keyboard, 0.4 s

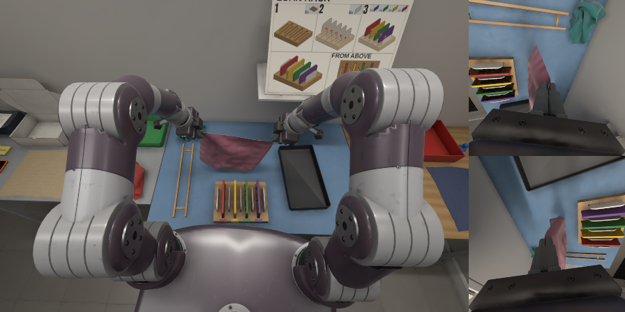R 151 600 462, -23 92 32, -8 31 -95, 1. L -130 599 481, 23 93 29, 7 -32 95, 6. Base. Head 5 57. Camera 1676, 0 84 54, 100 0 0

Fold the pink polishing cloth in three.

R> x1 L> x4
